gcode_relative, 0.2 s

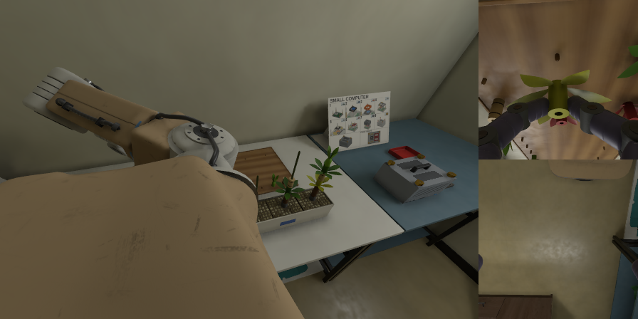R 366 -181 307, 0 0 -100, 0 100 0, 126, tips 0 -74 146, 0 74 147. L -120 640 77, 50 1 -87, -3 100 0, 11, tips 0 14 145, 0 -13 145. Base. Head 77 40. Camera 36 85 614, 17 74 -65, 97 -23 0

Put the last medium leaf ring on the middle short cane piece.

T2 G91 G1 X0.2 Y-0.1 Z5.2 A0.0 B0.0 C-1.0 S0.4
